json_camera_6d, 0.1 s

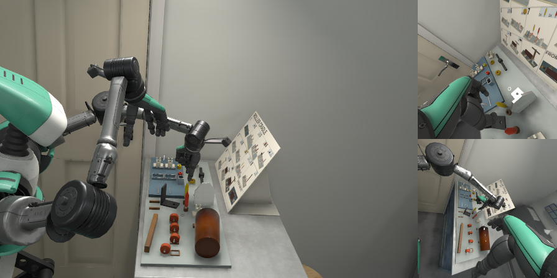R -178 -7 1135, -10 93 35, 49 -26 83, 96, tips 15 -12 123, 21 106 124, 4 106 125, -13 107 122, -28 104 102. L -71 122 1528, -19 92 34, 15 37 -92, 26, tips 15 -18 124, 15 -76 125, 6 -43 74, -10 -41 66, -22 -39 60. Base. Camera 1648, 10 -93 -35
{"right": {"position": [-0.178, -0.007, 1.135], "rotation": [-0.864, -0.256, 0.434, 0.494, -0.255, 0.831], "gripper": 0.096, "thumb": [0.015, -0.012, 0.123], "index": [0.021, 0.106, 0.124], "middle": [0.004, 0.106, 0.125], "ring": [-0.013, 0.107, 0.122], "little": [-0.028, 0.104, 0.102]}, "left": {"position": [-0.071, 0.122, 1.528], "rotation": [0.969, 0.122, 0.213, 0.155, 0.370, -0.916], "gripper": 0.026, "thumb": [0.015, -0.018, 0.124], "index": [0.015, -0.076, 0.125], "middle": [0.006, -0.043, 0.074], "ring": [-0.010, -0.041, 0.066], "little": [-0.022, -0.039, 0.060]}, "base": [0.000, 0.000, 0.000]}

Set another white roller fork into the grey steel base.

{"right": {"position": [-0.178, -0.007, 1.135], "rotation": [-0.863, -0.257, 0.434, 0.494, -0.255, 0.831], "gripper": 0.096, "thumb": [0.015, -0.012, 0.123], "index": [0.021, 0.106, 0.124], "middle": [0.004, 0.106, 0.125], "ring": [-0.013, 0.107, 0.122], "little": [-0.028, 0.104, 0.102]}, "left": {"position": [-0.046, 0.145, 1.485], "rotation": [0.978, 0.074, 0.195, 0.155, 0.368, -0.917], "gripper": 0.026, "thumb": [0.015, -0.018, 0.124], "index": [0.015, -0.075, 0.125], "middle": [0.007, -0.043, 0.074], "ring": [-0.010, -0.040, 0.065], "little": [-0.021, -0.039, 0.060]}, "base": [0.000, 0.000, 0.000]}
